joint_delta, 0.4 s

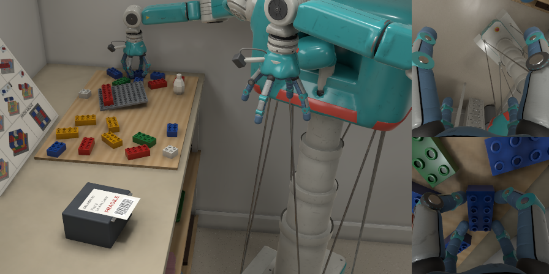R joints -50 50 50 75 -109 82 -71, -46 -766 830, 0 0 -100, -97 -24 0, 49, tips 0 -31 123, 31 0 123, 0 31 123, -32 0 123. L joints 98 26 -66 100 -80 96 5, 354 -7 1090, 0 0 -100, 0 -100 0, 126, tips 0 73 123, 73 0 123, 0 -73 123, -73 0 123. Torso joints 475. Base. Camera 1184 359 1541, -72 -47 -51, -56 83 4

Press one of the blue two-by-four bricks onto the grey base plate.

R489504509515507509510479t500519492i473500489m500473488r527500489 L500500500500500500500500 B500500500
